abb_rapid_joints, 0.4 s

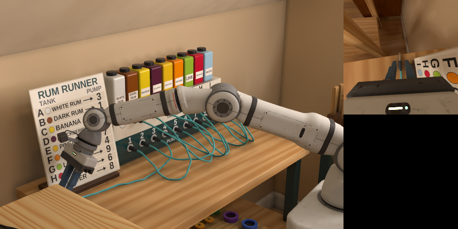R joints -32 64 41 21 51 -59, 736 498 64, 21 46 -86, 97 -19 13, 23. Torso joints 389. Base. Camera -349 1429 799, 56 -76 -34, -80 -59 -1
MoveAbsJ [-32.1,64.3,41.1,21.2,50.7,-58.8], vmax, fine, tool0;
g_MoveTo 22.5;
Set_torso [388.6];
Set_base [0.0,0.0,0.0];

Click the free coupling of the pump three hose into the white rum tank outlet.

MoveAbsJ [-31.9,66.4,42.6,22.6,47.3,-60.9], vmax, fine, tool0;
